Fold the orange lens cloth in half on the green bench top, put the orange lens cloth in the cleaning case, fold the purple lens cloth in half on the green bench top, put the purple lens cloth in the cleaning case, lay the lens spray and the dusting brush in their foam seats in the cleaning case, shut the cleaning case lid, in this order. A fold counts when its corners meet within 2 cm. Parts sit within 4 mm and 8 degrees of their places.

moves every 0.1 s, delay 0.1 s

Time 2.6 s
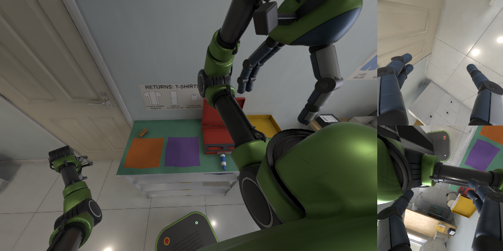C549 R539538298500598480456518588105t500438646i512560647m488560647e525563356 L337697335473586543518549415105t500562646i512439647m488439647e405640262

R476535498442499501500t500512500i500488500m500488500 L570472509507556507500t500489500i500511500m500511500
R475532496441502501500t500513500i500488500m500488500 L573469499505557509500t500489500i500511500m500511500
R474529496441504501500t500505500i500496500m500496500 L576468491503558511500t500499500i500501500m500501500
R473526498441507500500i500499500m500499500 L575469486501557513500t500491500i500507500m500507500
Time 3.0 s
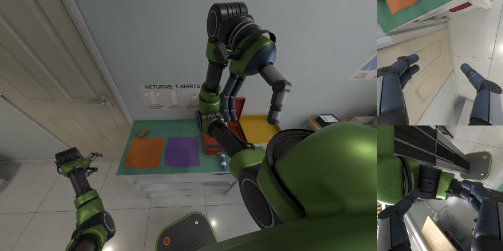C549 R531549297499567426455566560077t500452645i512547646m488547646e524603348 L359688338498581558464554424079t500549646i512452647m488452647e417649252

R471525500441509499500t500504500i500497500m500497500 L574470484499557514500t500496500i500504500m500504500
R470525504441511497500t500514499i500489500m500489500 L571474485497556515500
R469527507442513495500t500501500i500499500m500499500 L568477488496556515500t500495500i500504500m500504500
R468529510443515493500t500499500i500499500m500499500 L564481492494556516500t500486498i500510499m500510499
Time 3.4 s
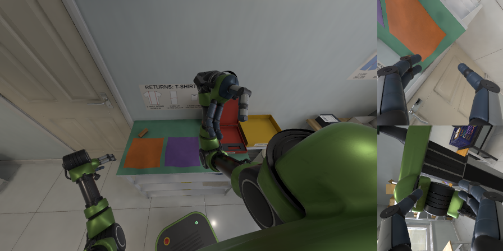C549 R521555297491508401458590512064t500460645i512541647m488541647e529640321 L382679333520583552419544461071t500545646i512456647m488456647e428656244

R467533511444517490500 L561484496493556517500t500500499i500501500m500501500
R467538514445519488500 L556486499492555518500t500504500i500498500m500498500
R466543516446521485500 L553488501491554519500
R466550519448523481500 L549488503491554520500
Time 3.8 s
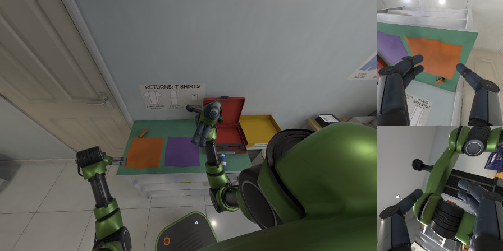C549 R510564302472451417464585462069t500456645i512543647m488543647e539659282 L402674332528591530404525514066t500542645i512459647m488459647e433657242

R466557520449523478500 L546488505492554521500
R467565523452524475500 L542487506493552521500
R467572525454525472500 L538486506494549521500
R468580529458526468500 L530487506495541519500
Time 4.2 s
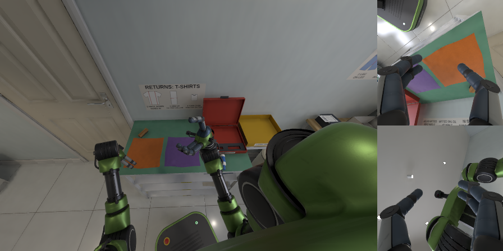C549 R498582311442427464467561428069t500456645i512543647m488543647e552658244 L416671333516598507424508564069t500544646i512457647m488457647e437657244

R469587532461526465500 L523489505496532516500
R471591536466524462500 L514493504498521510500
R473592539471522461500 L507496502499511505500
R475591543475520459500
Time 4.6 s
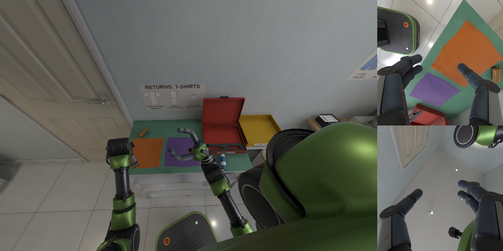C549 R488609323415449513463540416069t500456645i512543647m488543647e562649223 L422668334501600500450500586069t500544646i512457647m488457647e440657246

R476588545479519458500
R481572538484514464500
R487550528490509473500
R492532519494506482500
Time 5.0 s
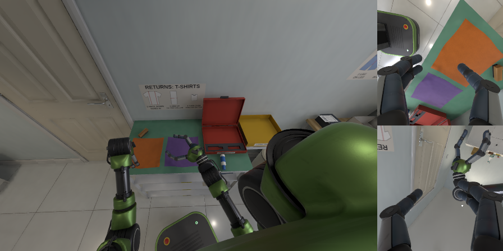C549 R481637337407492537463536414069t500456645i512543647m488543647e565649224 L423667335500600500452500588069t500544646i512457647m488457647e441657246

R495521515496504486500
R495519513496503488500
R494518512496502488500
R494519512496502489500
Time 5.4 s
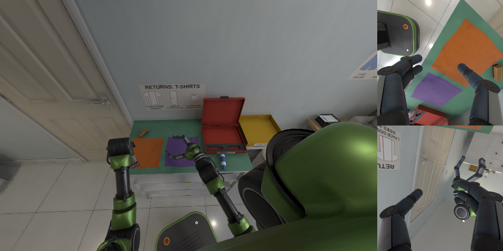C549 R479645343409509541465537414069t500456645i512543647m488543647e564651228 L423667335500600500451500587069t500544646i512457647m488457647e441657246

R494518512496502489500
R494522515496502485500
R488537526493503473500
R482551536489502459500
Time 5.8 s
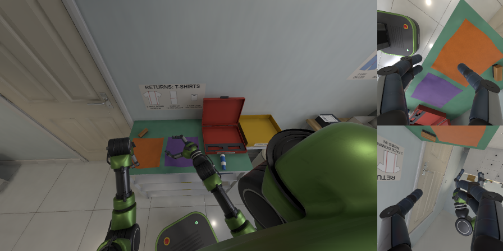C549 R477652347413523543468538413069t500456645i512543647m488543647e563653232 L423667335500600500451500587069t500544646i512457647m488457647e441657246

R479555538487499449500
R480548533485495444500
R483533521484490443500
R486516509483485444500
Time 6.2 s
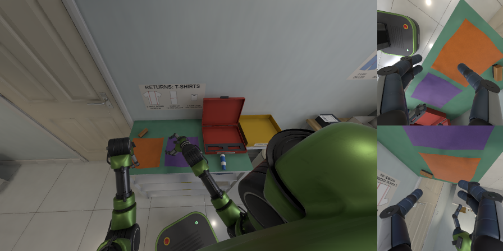C549 R471670359437570535489537408069t500456645i512543647m488543647e553660251 L423668334500600500451500587069t500544646i512457647m488457647e441657246

R490498497482481448500
R493485489482478453500
R496479487484480462500
R499479487488483472500
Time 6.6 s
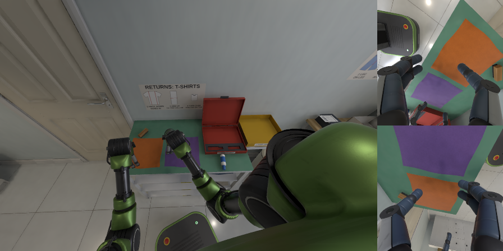C549 R469672358481598510523515404070t500456645i512543647m488543647e536660275 L423667334500600500451500587069t500544646i512457647m488457647e441657246

R500485491492490483500
hold
R501496497
hold
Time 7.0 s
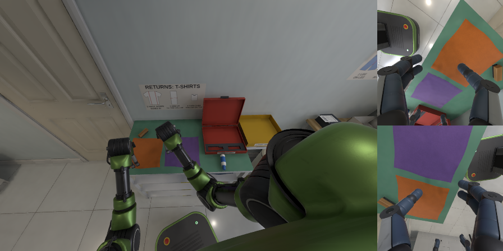C549 R469667356500600500535500406070t500456645i512543647m488543647e526657284 L423667334500600500451500587069t500544646i512457647m488457647e441657246

hold
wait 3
L501499498
hold
hold
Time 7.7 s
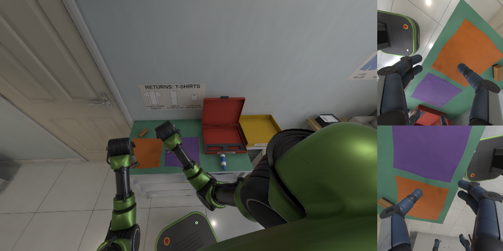C549 R469667356500600500535500406070t500456645i512543647m488543647e525657285 L423667334500600500451500587069t500544646i512457647m488457647e441657246

hold
hold
B501503498
B502510492
R500499499 B505521484
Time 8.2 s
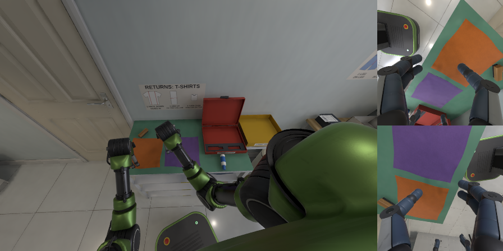C549 R469667356500600500535500406070t500456645i512543647m488543647e525657285 L423667334500600500451500587069t500544646i512457647m488457647e441657245

R498499498 B508532476
B511543468
B513551462
B515558456
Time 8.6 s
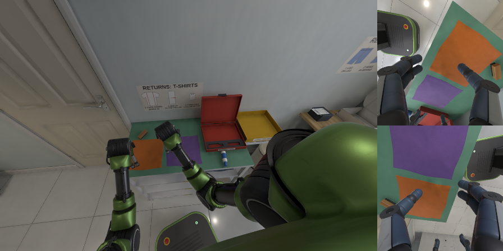C549 R468667355500600500535500406070t500456645i512543647m488543647e526657286 L422667334500600500451500587069t500544646i512457647m488457647e442657245

B517562452
B518566449
B519568448
B519568448
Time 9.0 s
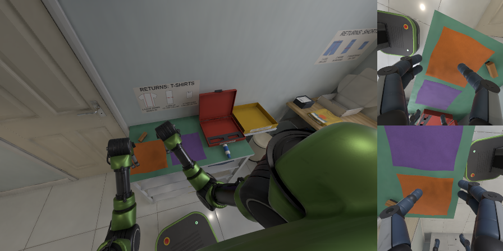C549 R469667356500600500535500406070t500456645i512543647m488543647e527657286 L423667334500600500451500587069t500544646i512457647m488457647e444657245

B519566449
B517563452
B515558456
B513550461
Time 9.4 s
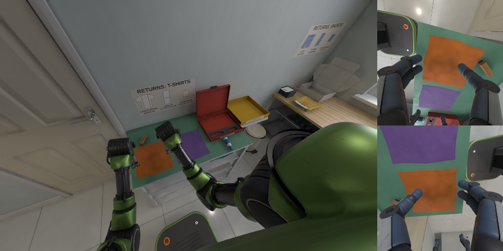C549 R469667356500600500535500406070t500456645i512543647m488543647e528657286 L423668334500600500451500587069t500544646i512457647m488457647e444657246

B511542467
B508533475
B505522483
B503511492
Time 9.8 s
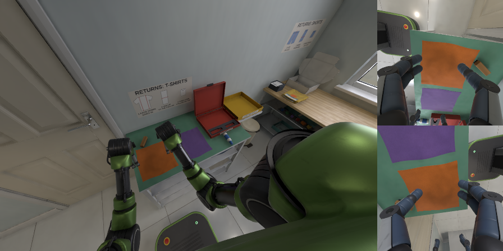C549 R470667356500600500535500406070t500456645i512543647m488543647e527657285 L424668334500600500451500587069t500544646i512457647m488457647e443657246

hold
hold
hold
hold
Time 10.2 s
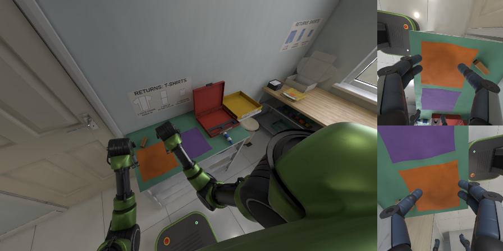C549 R469667355500600500535500406070t500456645i512543647m488543647e525657285 L423667334500600500452500587069t500544646i512457647m488457647e441657245

hold
R499506500 L500507500
R501515501 L501515501
R502528503 L502527503
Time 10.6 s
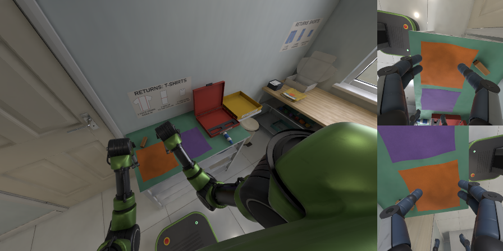C549 R469668356500600500535500406070t500456645i512543647m488543647e526657285 L423668334500600500451500587069t500544646i512457647m488457647e441657245

R502538505 L503537504
R501549506500499500500 L503549506
R501556507 L503556507500499500500
R502560508 L503559508
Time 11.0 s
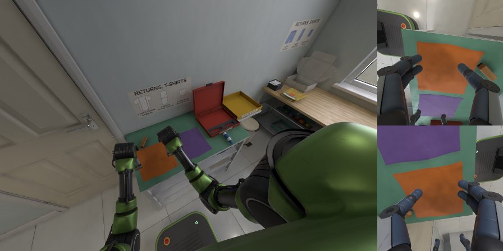C549 R469680357500600500536500407070t500456645i512543647m488543647e528658282 L424680336500600500451500587069t500544646i512457647m488457647e442658242

R502558508501499500500 L503558507
R502551506 L502550505
R501542503 L502542503
R501532501 L501532501
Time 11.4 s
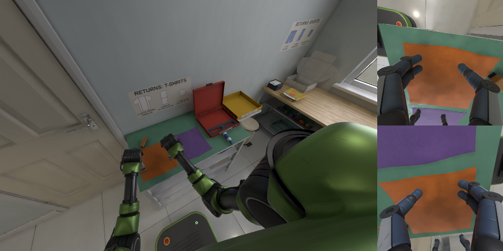C549 R470698360501600500537500407070t500456645i512543647m488543647e531659279 L424698338500600499451501587069t500544646i512457647m488457647e442658239

R500524500 L501524500
R500515499 L500515499501500500500
hold
hold
